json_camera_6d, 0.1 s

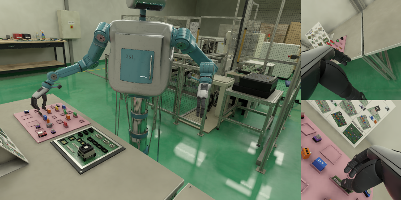R -730 50 1227, -9 93 34, -62 21 -75, 13, tips 15 32 124, 24 61 125, 6 61 125. L 249 50 954, -6 92 38, 20 -36 91, 96, tips 15 12 123, 21 -106 124, 4 -106 125. Base. Camera 622, 6 -92 -38
{"right": {"position": [-0.730, 0.050, 1.227], "rotation": [0.779, 0.283, -0.560, -0.620, 0.215, -0.755], "gripper": 0.013, "thumb": [0.015, 0.032, 0.124], "index": [0.024, 0.061, 0.125], "middle": [0.006, 0.061, 0.125]}, "left": {"position": [0.249, 0.050, 0.954], "rotation": [-0.978, -0.134, 0.162, 0.201, -0.360, 0.911], "gripper": 0.096, "thumb": [0.015, 0.012, 0.123], "index": [0.021, -0.106, 0.124], "middle": [0.004, -0.106, 0.125]}, "base": [0.000, 0.000, 0.000]}

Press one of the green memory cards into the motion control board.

{"right": {"position": [-0.742, 0.058, 1.241], "rotation": [0.751, 0.294, -0.591, -0.653, 0.202, -0.729], "gripper": 0.013, "thumb": [0.015, 0.032, 0.125], "index": [0.024, 0.060, 0.126], "middle": [0.006, 0.061, 0.125]}, "left": {"position": [0.249, 0.050, 0.954], "rotation": [-0.978, -0.134, 0.163, 0.201, -0.360, 0.911], "gripper": 0.096, "thumb": [0.015, 0.012, 0.123], "index": [0.021, -0.106, 0.124], "middle": [0.004, -0.106, 0.125]}, "base": [0.000, 0.000, 0.000]}
